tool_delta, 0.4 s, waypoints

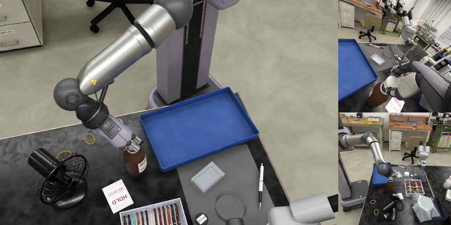R -86 712 417, 23 94 26, 70 2 -71, 25, tips 8 20 104, 20 55 105, 6 59 106, -8 36 47. Camera 880, 1 82 58, 100 -1 0

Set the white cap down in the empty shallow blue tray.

R502500495500500500485t508534486i498483493m499481492r500499501
